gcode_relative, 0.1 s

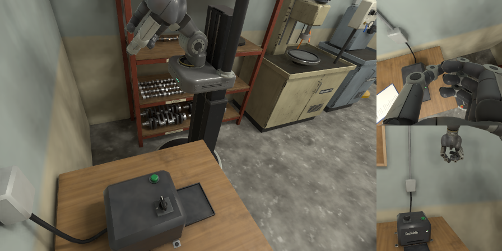R 414 380 514, 60 -14 -78, -30 -95 -6, 0, tips 0 3 174, 30 13 134, 0 18 139, -30 13 134. Camera 499 904 715, -35 -67 -66, -92 39 9

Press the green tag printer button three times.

G91 G1 X-0.4 Y1.8 Z-3.6 A0.2 B0.1 C0.2 S0.0
M100 (middle) 0.0 -1.1 -2.1
